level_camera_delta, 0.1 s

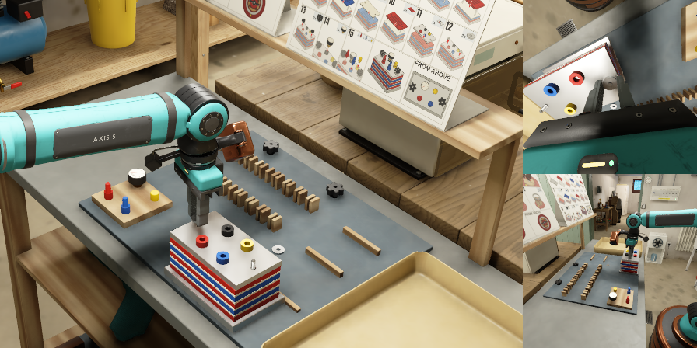R -70 1000 1322, 0 100 0, -50 0 87, 25. Base. Camera 1146, 3 56 83, 100 -5 0

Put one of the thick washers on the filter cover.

R500512500500500500492 B500500500
